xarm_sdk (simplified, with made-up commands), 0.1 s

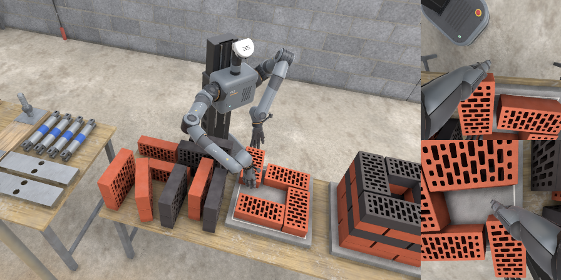R 613 -204 164, 6 89 -45, -1 -45 -89, 27, tips 58 103 74, 33 140 100, 6 153 101, -22 148 93. L 463 -42 150, 91 -11 -41, 42 3 91, 28, tips 58 -103 74, 33 -143 96, 6 -153 101, -22 -148 91. Base. Camera 1272 -1024 1455, -57 40 -72, 54 84 5
right.set_servo_cartesian([612.8, -203.7, 163.7, -116.8, -0.8, -3.2])
right.set_gripper_position(237)
right.move_thumb(58.1, 103.0, 73.6)
right.move_index(33.0, 140.0, 100.1)
right.move_middle(5.6, 152.5, 101.2)
right.move_ring(-22.3, 147.7, 92.6)
left.set_servo_cartesian([462.9, -41.9, 149.6, 114.2, 4.4, 84.9])
left.set_gripper_position(248)
left.move_thumb(57.9, -103.1, 74.2)
left.move_index(33.3, -142.7, 96.4)
left.move_middle(5.6, -152.6, 101.2)
left.move_ring(-22.4, -148.4, 91.5)
base.move(0.0, 0.0, 0.0)

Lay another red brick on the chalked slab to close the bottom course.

right.set_servo_cartesian([615.0, -186.6, 159.3, -113.4, 2.3, -6.7])
right.set_gripper_position(230)
right.move_thumb(58.2, 102.9, 73.6)
right.move_index(33.0, 139.0, 100.1)
right.move_middle(5.6, 153.1, 100.6)
right.move_ring(-19.1, 116.9, 118.1)
left.set_servo_cartesian([482.6, -38.3, 153.3, 110.5, 6.2, 87.4])
left.set_gripper_position(244)
left.move_thumb(58.3, -102.9, 73.6)
left.move_index(33.0, -142.4, 96.7)
left.move_middle(5.6, -152.6, 101.1)
left.move_ring(-18.4, -116.4, 117.5)
